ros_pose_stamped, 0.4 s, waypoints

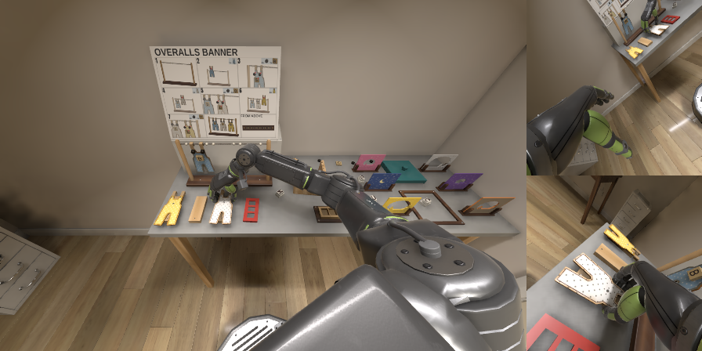R 531 -118 29, 0 0 -100, 45 89 -1, 44, tips 16 17 125, 21 76 126, 4 75 125, -12 74 122, -27 73 109. L 328 483 239, 0 -1 -100, -81 58 -1, 96, tips 15 12 123, 21 -106 124, 4 -106 125, -13 -107 122, -28 -104 102. Base. Head -30 44. Camera 94 -39 563, 62 -36 -69, -49 -87 0
right_pose: {position: {x: 0.5314, y: -0.1181, z: 0.0286}, orientation: {x: -0.230, y: -0.973, z: 0.003, w: 0.002}}
right_gripper: {position: 0.0440}
right_thumb: {thumb_x: 0.0158, thumb_y: 0.0166, thumb_z: 0.1245}
right_index: {index_x: 0.0211, index_y: 0.0760, index_z: 0.1256}
right_middle: {middle_x: 0.0040, middle_y: 0.0752, middle_z: 0.1252}
right_ring: {ring_x: -0.0124, ring_y: 0.0739, ring_z: 0.1216}
right_little: {little_x: -0.0273, little_y: 0.0730, little_z: 0.1089}
left_pose: {position: {x: 0.3279, y: 0.4832, z: 0.2389}, orientation: {x: 0.456, y: -0.890, z: 0.005, w: 0.001}}
left_gripper: {position: 0.0960}
left_thumb: {thumb_x: 0.0150, thumb_y: 0.0120, thumb_z: 0.1231}
left_index: {index_x: 0.0211, index_y: -0.1056, index_z: 0.1242}
left_middle: {middle_x: 0.0040, middle_y: -0.1062, middle_z: 0.1253}
left_ring: {ring_x: -0.0125, ring_y: -0.1069, ring_z: 0.1215}
left_little: {little_x: -0.0281, little_y: -0.1044, little_z: 0.1022}
base: {forward: 0.0000, left: 0.0000, turn_left: 0.000}
head: {pan: -0.517, tilt: 0.767}

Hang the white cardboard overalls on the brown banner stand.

right_pose: {position: {x: 0.5363, y: -0.1201, z: 0.1001}, orientation: {x: -0.228, y: -0.960, z: 0.046, w: -0.158}}
right_gripper: {position: 0.0290}
right_thumb: {thumb_x: 0.0155, thumb_y: 0.0283, thumb_z: 0.1233}
right_index: {index_x: 0.0211, index_y: 0.0692, index_z: 0.1243}
right_middle: {middle_x: 0.0041, middle_y: 0.0721, middle_z: 0.1248}
right_ring: {ring_x: -0.0122, ring_y: 0.0719, ring_z: 0.1221}
right_little: {little_x: -0.0273, little_y: 0.0719, little_z: 0.1089}
left_pose: {position: {x: 0.3281, y: 0.4831, z: 0.2390}, orientation: {x: 0.456, y: -0.890, z: 0.005, w: 0.000}}
base: {forward: 0.0002, left: 0.0000, turn_left: 0.000}
